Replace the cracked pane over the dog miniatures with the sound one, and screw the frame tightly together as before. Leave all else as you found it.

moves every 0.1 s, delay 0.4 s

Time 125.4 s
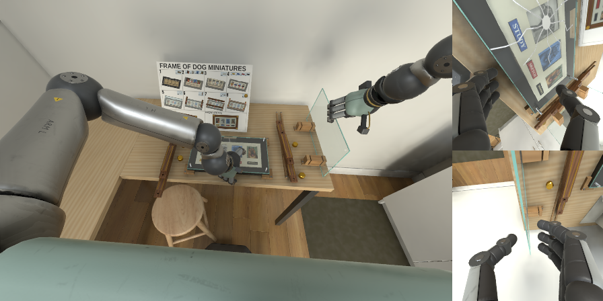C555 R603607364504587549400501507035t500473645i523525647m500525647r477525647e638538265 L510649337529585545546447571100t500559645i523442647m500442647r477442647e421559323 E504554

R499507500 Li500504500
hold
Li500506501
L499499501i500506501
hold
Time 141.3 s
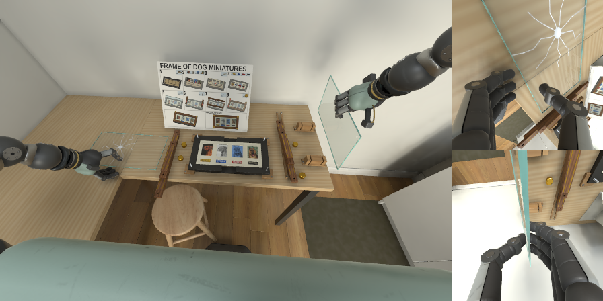C555 R604601366505587549400502507000t500491643i523504646m500505646r477506646e638536266 L385653338526588540549452573039t500529645i523471647m500472647r477472647e355553244 E504554

hold
R491499495502494498500 L500493497t500504500i500497500m500497500r500497500
R481499492503488495500 L500487496t500507500i500493500m500493500r500493500
R475498490504484494500 L500483495t500510500i500490500m500490500r500490500
R472498490504482494500 L501483496t500512500i500489500m500489500r500489500
R471499490504481494500 L503483497500501500500t500512500i500488500m500488500r500489500
R472499490504481493500e499498501 L506484499499502500500t500513500i500488500m500488500r500488500
R473498491504481494500e500497499 L511483502499505500500t500513500i500488500m500488500r500488500
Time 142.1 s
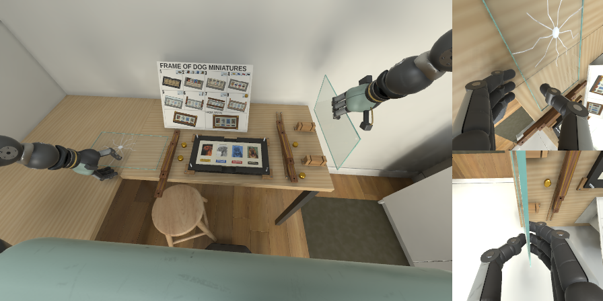C555 R600602364503586551400505498000t500491643i523504646m500505646r477506646e638536266 L384651338526588540549452573045t500532645i523470647m500470647r477469647e355552243 E504554

R472498490504481494500 L515483504500508500500t500513500i500488500m500488500r500488500
R472499490504481494500 L519483506500509500500t500511500i500490500m500490500r500490500
R472498490504481494500 L522483507500509500500
R473499490504481493500 L522482508500509501500
R473499490504481494500 L522482509500509501500
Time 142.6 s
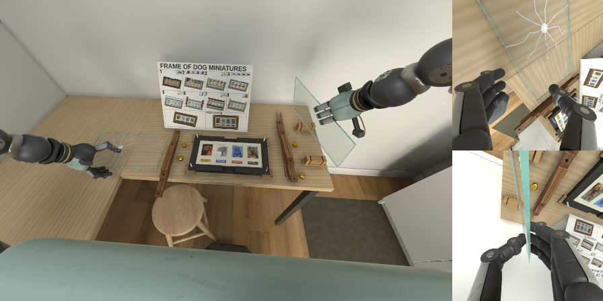C555 R584602360494582557409519464000t500491643i523504646m500505646r477506646e639536265 L387642337527588538551453572079t500548645i523452647m500452647r477452647e355551241 E504554

R472499490503481494500 L523483508500509500500
R473500491504482494500 L523484508500509500500
R473502491506483494500e495496508 L523484508500510500500
R475504491508485495500e496498506 L524486508499510501500
R476506491511490496500e497506507 L525487508500510501500
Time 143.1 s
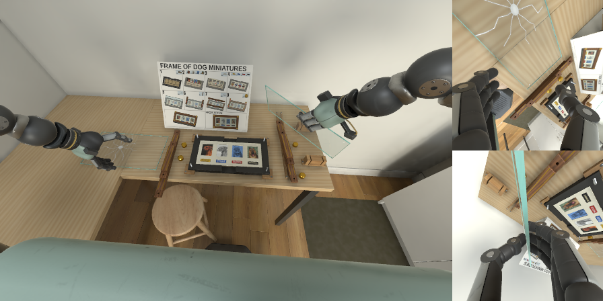C555 R569602355483580558430532436000t500491643i523504646m500505646r477506646e638536266 L398633341532589533563454562098t500558645i523443647m500443647r477443647e355552248 E504554

R476509491514494496500 L527488508500511500500e505498525
R477510491515495497500 L527489507500511500500
R478511492515495497500 L526490507500511501500
R478512492515495497500t500529481r500481490 L527493507499512501500
R477511491515495498500 L527493508499512500500
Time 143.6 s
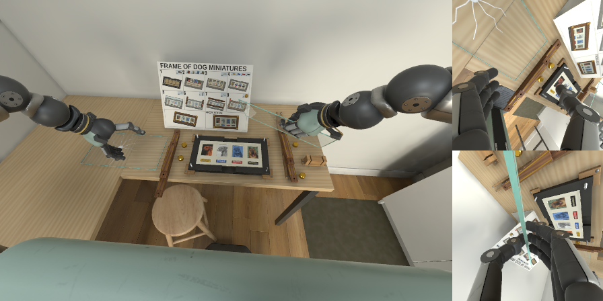C555 R554604351475575562455548424000t500491643i523504646m500505646r477506646e636536270 L411625346537589526574455549099t500559645i523443647m500443647r477443647e358553259 E504554

R481510493514496498500 L524494506500510500500
R483508494513496498500e501538497 L521494504500508500500
R485507494512497498500e499542497 L520494504500508500500
R487507494511497498500e495545500 L519494505500508501500
R488507496510497498500e490545502 L518495505500507501500
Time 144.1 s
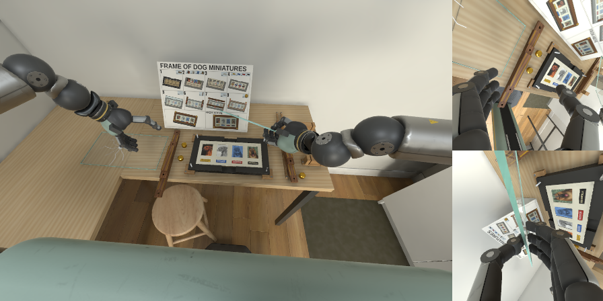C555 R540611348472557577466570437000t500491643i523504646m500505646r477506646e635547275 L426621351541590517583456532099t500559645i523443647m500443647r477443647e362552273 E504554

R487507497511497498500e484547506 L518495505500507500500
R484509496514496497500 L522494505500509500500
R481512495516496497500 L525494506500511500500
R480512495517496497500 L527493507500511500500
R480512495517496497500 L525493506500510501500e520491524
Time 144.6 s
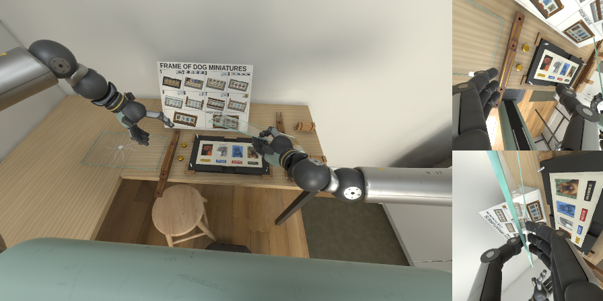C555 R530616345468542585474582449000t500491644i523504646m500505646r477506646e632569275 L437618354542590510588456519099t500559645i523443647m500443647r477443647e368551284 E504554

R479512494517496496500e476534499 L521494505500509501500e518488520
R479512493516496496500e480533493 L517495504500507500500e516488516
R481510493514496497500e485528489 L512496502500505500500
R486507495511497498500e489521489 L508497501500503500500
R493503497506498499500e495510494
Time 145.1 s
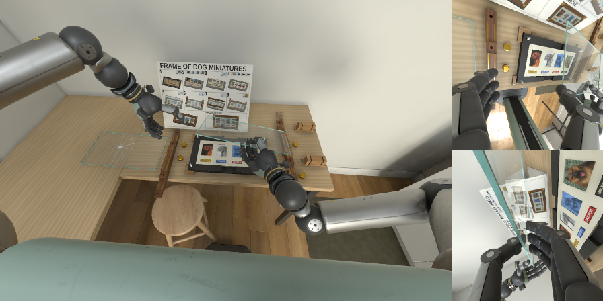C555 R519623342462520590482594471000t500491644i523504646m500505646r477506646e619593278 L450615357543590501590457503099t500559645i523443647m500443647r477443647e377548296 E504554

L501499499
hold
R500499499
hold
hold
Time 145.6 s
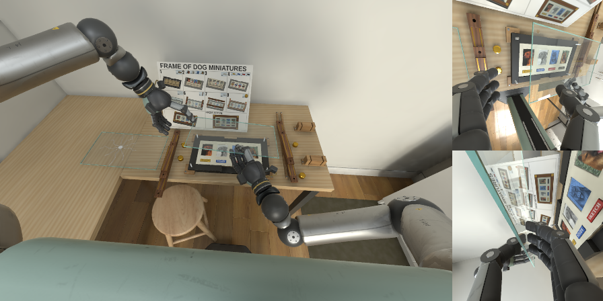C555 R510628340457503590488599491000t500491644i523504646m500505646r477506646e612606274 L456614359543590497590457495099t500559645i523443647m500443647r477443647e382545301 E504554

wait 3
L500500498
hold
hold
R500500499
R499506498500499499500
R497512498499499498500
R497515498498499498500
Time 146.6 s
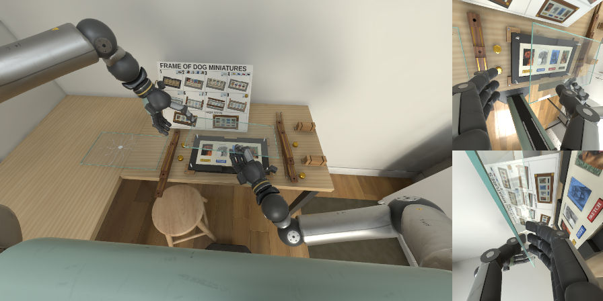C555 R510628340457503590488599491000t500491644i523504646m500505646r477506646e612606274 L456614359543590497590457495099t500559645i523443647m500443647r477443647e382545301 E504554

R497516497497498498500
R497516497497498498500
R498513498498498498500 L501499499
R498507498
R500502498
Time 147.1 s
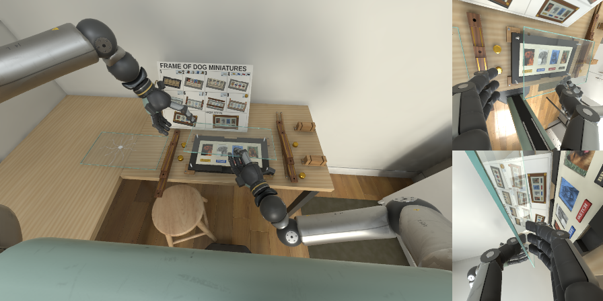C555 R509634340456507589491599488000t500491644i523504646m500505646r477506646e611607274 L456614359543590497590457495099t500559645i523443647m500443647r477443647e382545301 E504554

hold
hold
hold
R501501499501501501500
R502503499503501502500
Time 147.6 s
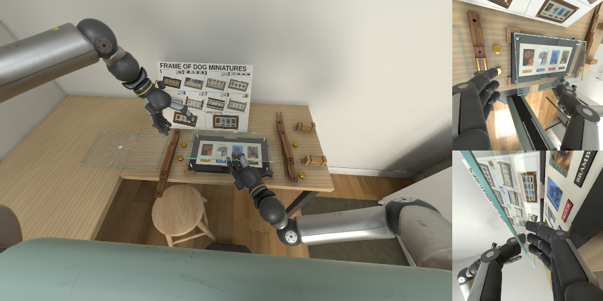C555 R508639339454511588494599485000t500490644i523504646m500505646r477506646e611607274 L456614359543590497590457495099t500559645i523443647m500443647r477443647e382545301 E504554

R501504499
R500504499
R500503499
R500502499
R500501499
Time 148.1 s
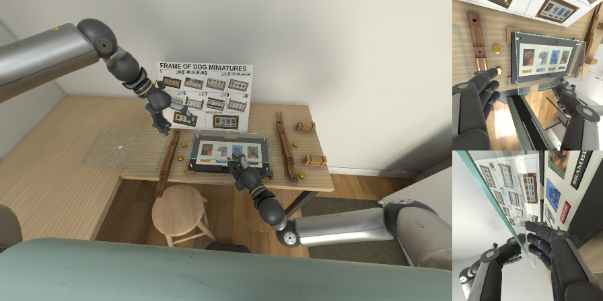C555 R508640339454509589493599486000t500490644i523504646m500505646r477506646e610608273 L456614359543590497590457495099t500559645i523443647m500443647r477443647e382545301 E504554

R501501499
R501502499
R501502499
R500501499500500500500
R500500499499500500500
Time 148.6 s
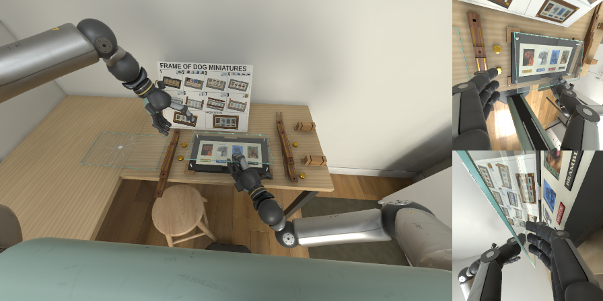C555 R508642339454509588492599487000t500490644i523504646m500505646r477506646e609609273 L456614359543590497590457495099t500559645i523443647m500443647r477443647e382545301 E504554

R500498500498500500500
R501497500497500501500
R501497500497500501500e503493506
R500497500498500500500
R500497500499500500500
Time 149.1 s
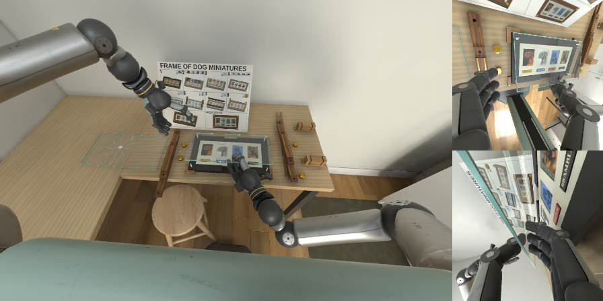C555 R508643339454510588493599485000t500490644i523504646m500505646r477506646e609609272 L456614359543590497590457495099t500559645i523443647m500443647r477443647e382545301 E504554

hold
hold
hold
R500500500497500500500t500516492i500490495m500491496r500491496
R500501501495500500500t500501500i500499500m500499500r500499500
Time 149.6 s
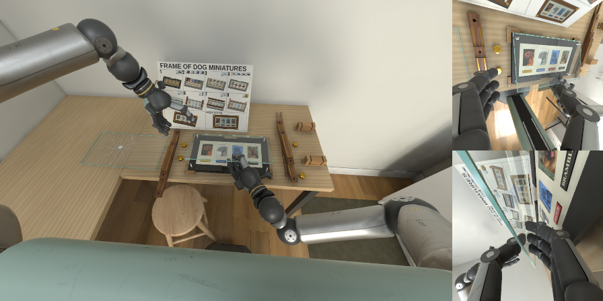C555 R508642340454514588492598480000t500490644i523504646m500505646r477506646e611607274 L456614359543590497590457495099t500559645i523443647m500443647r477443647e382545301 E504554

R501499501495500498500t500499500i500501500m500501500r500501500
R500498500496499496500
R499497500498499494500t500500499i500500499m500501499r500501499
R499497499499499492500t500500499i500500499
R498497498498499492500t500496499i500504499m500505500r500505500
R498497499498499492500t500490500i500512499m500512500r500510501
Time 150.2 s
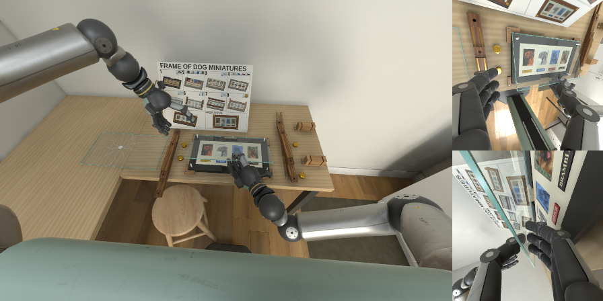C555 R508643340455520587494596474000t500488645i523505647m500506646r477507646e612605275 L456614359543590497590457495099t500559645i523443647m500443647r477443647e382545301 E504554

R498496499499499492500t500487500i500517499m500514500r500513501
R498497498498499492500t500489501i500517499m500511501r500511501
R498501496497499494500t500494501i500512499m500507501
R499504495496499496500t500498500i500505499m500504500
R500504495496500498500i500497501r500502500
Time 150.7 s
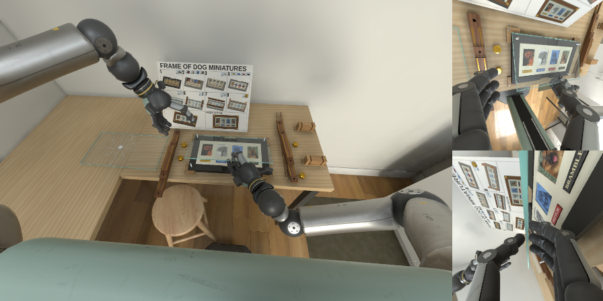C555 R508642340457530585507595470009t500485644i523512646m500512646r477511646e612602277 L456614359543590497590457495099t500559645i523443647m500443647r477443647e382545301 E504554

R500503494496500499500i500495501
R499502493497500499500i500495501
R500502493497500499500m500498500
R499502493497500499500i500496500r500499500
R499502493497500499500t500500501i500496500m500498500
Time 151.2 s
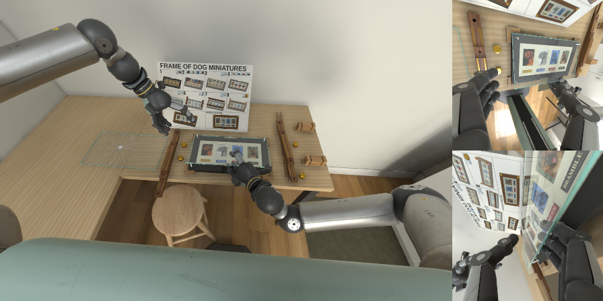C555 R507643339459539583517592465032t500475645i523528645m500525647r477523647e612601279 L456614359543590497590457495099t500559645i523443647m500443647r477443647e382545301 E504554

R499503493497500498500i500496500
R500503494497500498500i500496499
R500502494497500498500
R500502494498500499500
Ri500497499
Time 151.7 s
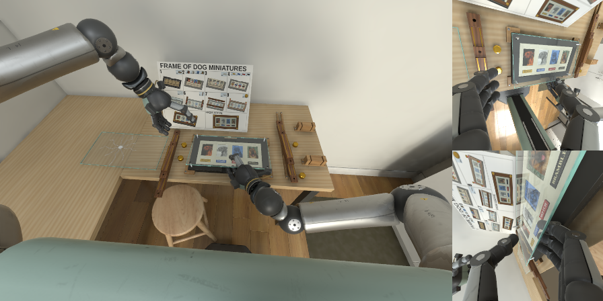C555 R506645336460545580519589459031t500475645i523524647m500524647r477523647e612601279 L456614359543590497590457495099t500559645i523443647m500443647r477443647e382545301 E504554

R500500497499500500500
hold
hold
R500495499
R500492501
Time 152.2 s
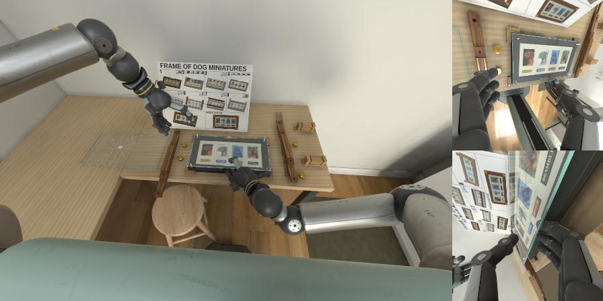C555 R506647334461549578521587456031t500475645i523523647m500524647r477523647e612601279 L456614359543590497590457495099t500559645i523443647m500443647r477443647e382545301 E504554

R501493503501500500500
R501496505502500500500
R501499503i500498499e500496504
R500500499
R500501497
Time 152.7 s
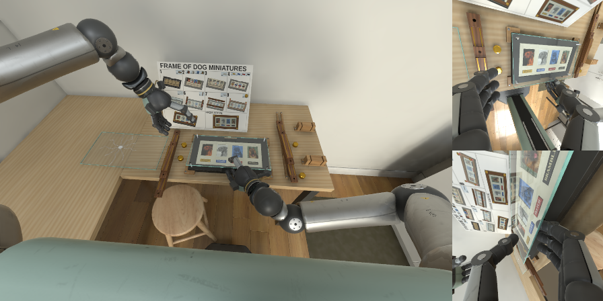C555 R506645334461550578521587455031t500475645i523522647m500523647r477523647e613600280 L456614359543590497590457495099t500559645i523443647m500443647r477443647e382545301 E504554

R500503495
R500503495499500500500i500499500
R500502495
R500501496499500499500
R499501495498500499500
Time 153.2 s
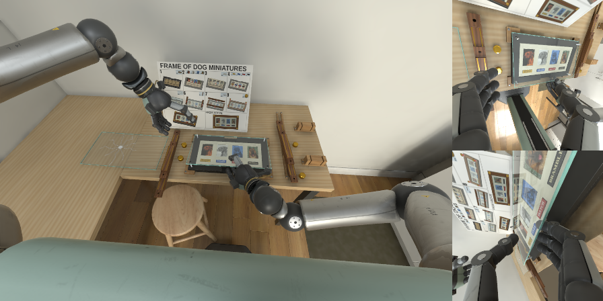C555 R506645335461548579521587456031t500475645i523522646m500523647r477523647e612600281 L456614359543590497590457495099t500559645i523443647m500443647r477443647e382545301 E504554

hold
hold
hold
R501496500501500500500
R501493502502500501500
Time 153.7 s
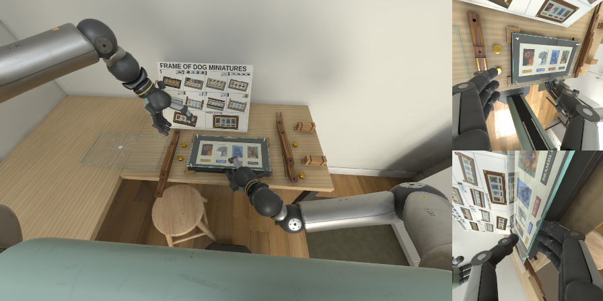C555 R506647334462551577522586454031t500475645i523523647m500523647r477523647e612600280 L456614359543590497590457495099t500559645i523443647m500443647r477443647e382545301 E504554

R501493504502500501500
R501495505502500501500
R501499503
R500501499
R499502497
R498502496
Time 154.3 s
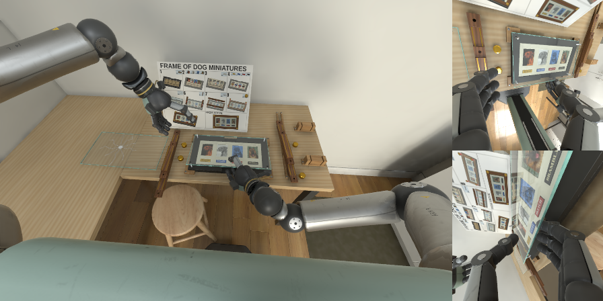C555 R506645335461549578521587456031t500475645i523523647m500523647r477523647e612600281 L456614359543590497590457495099t500559645i523443647m500443647r477443647e382545301 E504554

R498502495500500499500
R499502495499500499500i500497499
R500502495498500499500
R500501495498500499500
hold
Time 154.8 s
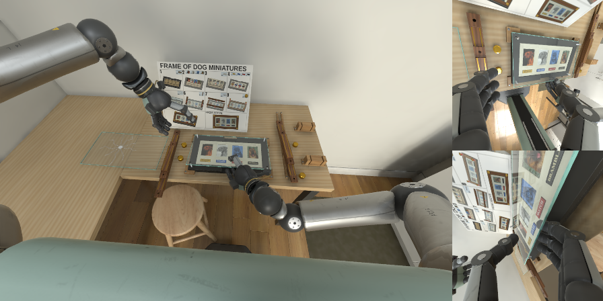C555 R506646335461548578521588456031t500475645i523523647m500523647r477523647e612600280 L456614359543590497590457495099t500559645i523443647m500443647r477443647e382545301 E504554

hold
Ri500499500
hold
hold
R502497500i500499500
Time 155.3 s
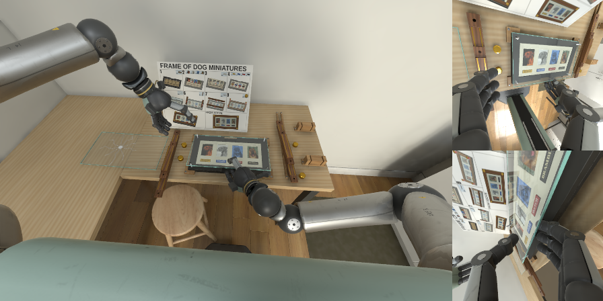C555 R505647333462551577522586454031t500475645i523522646m500523647r477523647e611601280 L456614359543590497590457495099t500559645i523443647m500443647r477443647e382545301 E504554

R503494501501500501500
R502493502502500501500
R502495504502500501500
R502497504
R502499502501500500500i500499499
R501500499501500500500
R501501497
R501502496
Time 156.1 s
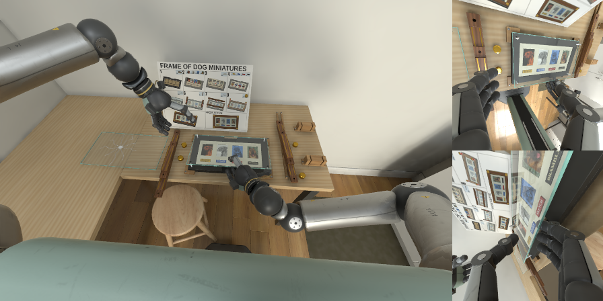C555 R506645335461549578521587456031t500475645i523523647m500523647r477523647e612600280 L456614359543590497590457495099t500559645i523443647m500443647r477443647e382545301 E504554

R501502495
R500502495499500499500i500498500
R500501495498500499500
R500501496i500497500
R500501496499500499500
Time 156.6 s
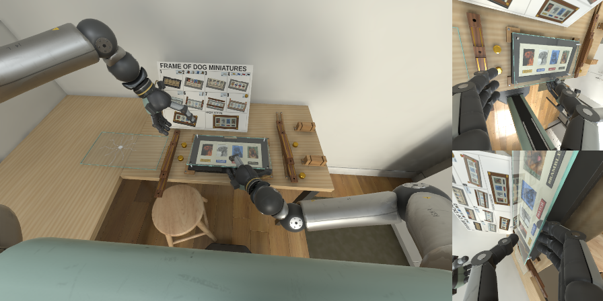C555 R507646335461548579521588457031t500475645i523524646m500523647r477523647e613600280 L456614359543590497590457495099t500559645i523443647m500443647r477443647e382545301 E504554

Ri500497499
R500499498499500500500
hold
hold
hold
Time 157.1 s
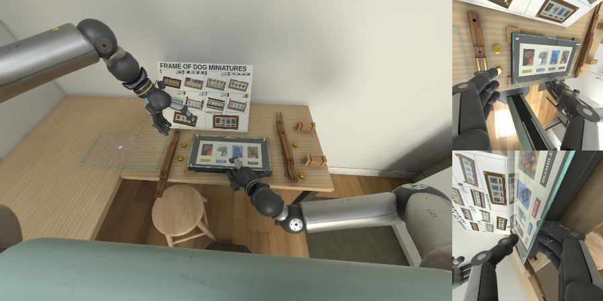C555 R507647333462551577522586455031t500475645i523523647m500523647r477523647e613600280 L456614359543590497590457495099t500559645i523443647m500443647r477443647e382545301 E504554

R494499499
R488500499
R487501499498500499500
R490501499495500498500
R494501498493500496500i500499500
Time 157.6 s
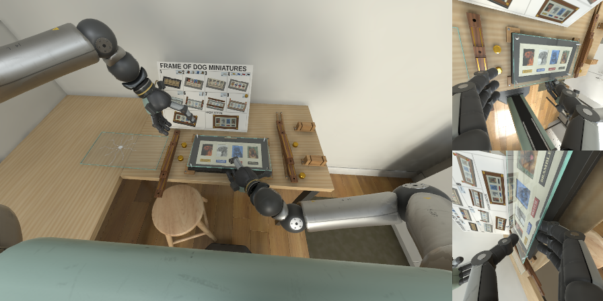C555 R507647333462551577522586454031t500475645i523522647m500523647r477523647e613600280 L456614359543590497590457495099t500559645i523443647m500443647r477443647e382545301 E504554

R496502497492499496500
R497503497491499496500
R499504496491500496500e496523479
R500503494493500496500e490531474
R501503492494500496500
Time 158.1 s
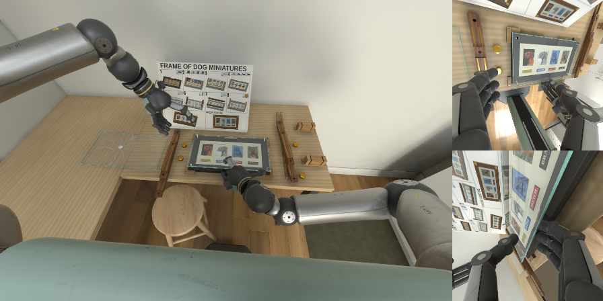C555 R501648333464558573525582448031t500475645i523522646m500523647r477523647e609601282 L456614359543590497590457495099t500559645i523443647m500443647r477443647e382545301 E504554

R500501489495499497500
R500499489497499498500i500500499
R500499492498500499500i500501500
hold
hold
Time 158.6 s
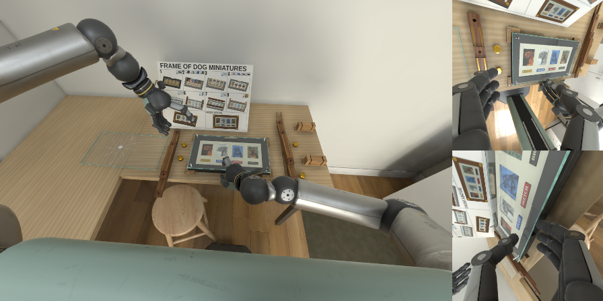C555 R500650331469570564530571437030t500475645i523523647m500523647r477523647e606612273 L456614359543590497590457495099t500559645i523443647m500443647r477443647e382545301 E504554

hold
hold
hold
Re502494507
Re504488516
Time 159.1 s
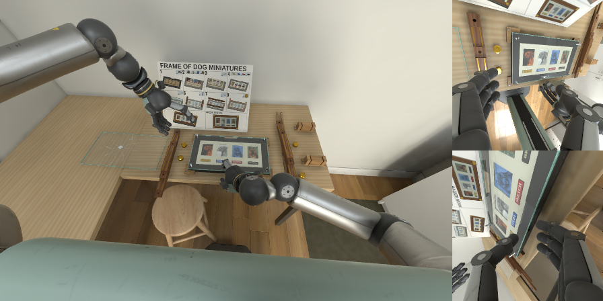C555 R500650328469573561532568434030t500475645i523523646m500523647r477523647e602618267 L456614359543590497590457495099t500559645i523443647m500443647r477443647e382545301 E504554

Re503485520
R500500499e502485521
Re502483521
R500500498e501482521
Re500481521
R500500499e499480522 Lt500499500i500499500m500499500r500498500
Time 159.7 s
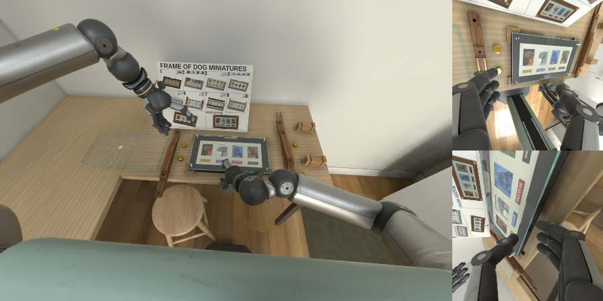C555 R500650328470573561531569434030t500475645i523523646m500523647r477523647e604611276 L456614359543590497590457495099t500559645i523443647m500443647r477443647e382545301 E504554

R500492499t500497500i500504500m500503500r500504500e494488519 L499501498500501501500t500494500i500502500m500503500r500502500
R500479499500499500500t500495500i500505500m500505500r500505500e486501511 L497505497t500491500i500506500m500506500r500506500
R510475504499497499500m500504500e493494510 L496508496501500502500t500489500i500509500m500509500r500509500
R524479512498496497500e512480509 L494510495501500502500i500511500m500511500r500510500
R536485519497493495500 L493512495500500502500t500494500i500511500m500511500r500510500
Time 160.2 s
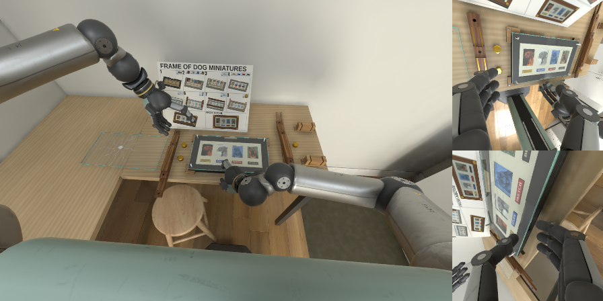C555 R500650328470573562532568434031t500475645i523523646m500524647r477523647e604603285 L456614359543590497590457495098t500558645i523442647m500442647r477442647e382545301 E504554

R544490522497491494500 L492514494500500503500t500496500i500511500m500511500r500510500
R547492524497490494500 L492516493500500504500t500495500i500511500m500511500r500511500
R547493524497490494500 L491516493501500503500t500494500i500511500m500511500r500511500
R546494525497491494500 L490517494501500503500t500492500i500511500m500511500r500511500
R545496524496491494500 L489517494500500503500t500491500i500505500m500505500r500505500
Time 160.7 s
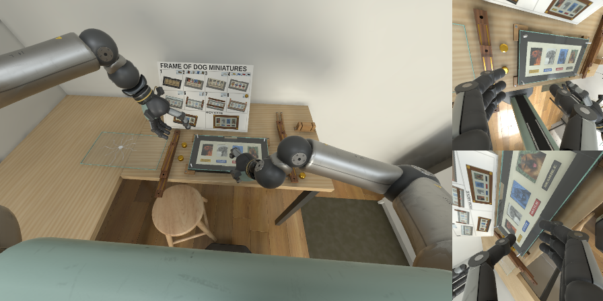C555 R512640334469577556541564435039t500470645i523528647m500528647r477528647e608595289 L452620357540592497592460494074t500547645i523456647m500456647r477455647e381546300 E504554

R541498522495487492500 L490517494500500505500t500490500i500505500m500505500r500506500
R532501518494483490500 L491515494501500506500t500497499i500502499m500502499r500502499
R527502515493481488500 L492515494501500508500t500490498i500508498m500508498r500508498
R525503514493480488500e491480520 L492515494501500509500t500498500i500501500m500501500r500502500
R524505514493481488500e489474523 L492514494501500510500t500496500
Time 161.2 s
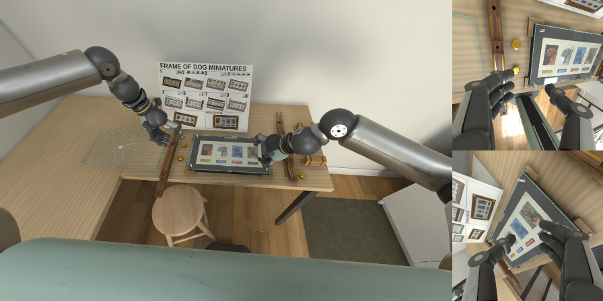C555 R537637348469584545559554440040t500470645i523528647m500528647r477528647e624582280 L446630355534594498594466494051t500538645i523469647m500470647r477468647e379549298 E504554

R524505514493481487500e486470525 L492514494500500510500t500491499i500503500m500503500r500504500e509497509
R525505513493480487500e482469526 L493513494500500510500t500481495i500509498m500509498r500510498e511492510
R525505513493480488500e478470527 L493512495501500509500t500500501i500499500m500498500r500499500e511492509
R524506513493481488500e474472527 L494510495501500508500
R523506513493481488500e470473527 L495508496501500507500m500494501
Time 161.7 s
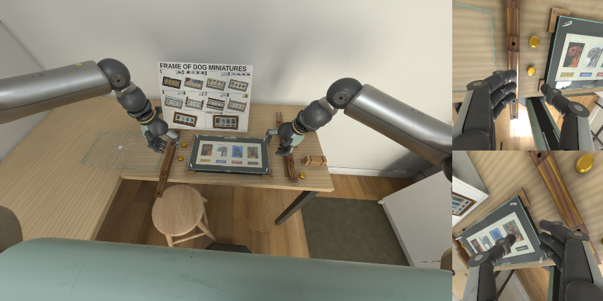C555 R553639357478595520589528464040t500470645i523528647m500528647r477528647e621568290 L441639351516599499598484494039t500530644i523473647m500474647r477473647e381550301 E504554

R520504510494484490500e472476522 L496507497500500505500e508496507
R515502507496488492500e477483516 L497505497500500504500t500502500e509494507
R509501504498493495500e484491510 L498502497e507497505
Re492498505
hold
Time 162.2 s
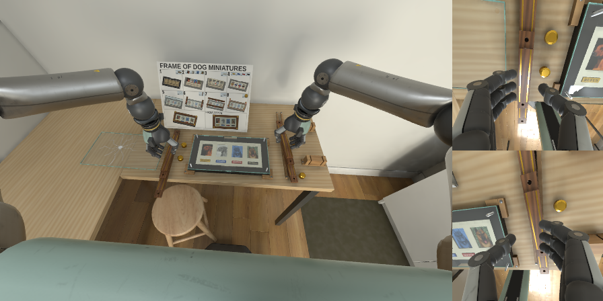C555 R566642363494600502600506494040t500470645i523528647m500528647r477528647e611554301 L437645349503600500600497493038t500528645i523473647m500473646r477473647e384548304 E504554

hold
hold
hold
hold
R500501499 L501501499
